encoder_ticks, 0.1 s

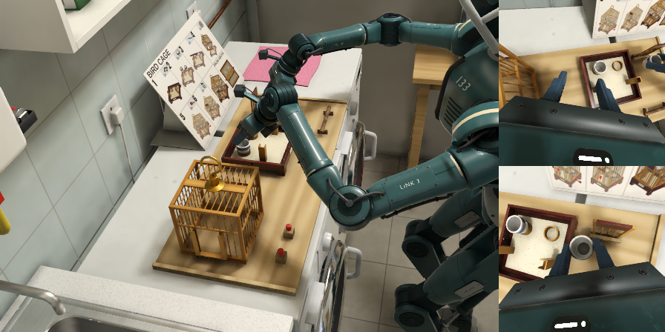R joints 77 33 -75 77 -113 62 19, 659 -147 951, 52 24 -82, 42 -91 0, 41. L joints 69 28 -51 88 -127 81 24, 631 118 1030, 58 -25 -77, -39 -92 1, 54. Torso joints 376. Base. Camera 220 1127 1852, 29 -70 -65, -95 -30 -9
2928,2423,1198,2921,761,2756,2268,41,2834,2367,1470,3051,601,2965,2316,54,376,0,0,2048

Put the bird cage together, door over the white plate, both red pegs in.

2952,2327,1188,2863,725,2777,2334,38,2844,2441,1521,3089,699,2981,2224,54,376,0,0,2048
